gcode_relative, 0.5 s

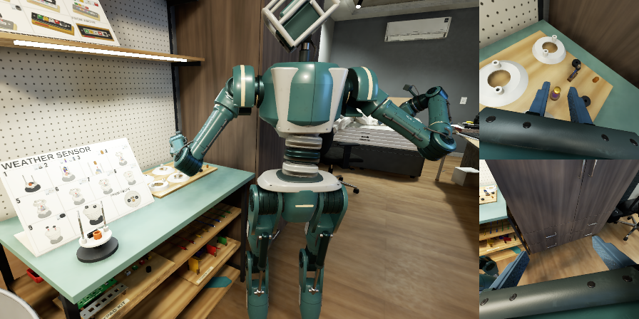R 265 -489 342, 70 48 -53, 66 -72 22, 110. L 407 495 97, 76 -2 -64, -2 -100 0, 32. Base. Camera -868 270 504, 95 -5 -31, -5 -100 1

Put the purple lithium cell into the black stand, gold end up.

T2 G91 G1 X11.9 Y-0.2 Z-32.5 A0.5 B0.2 C0.5 S31.9
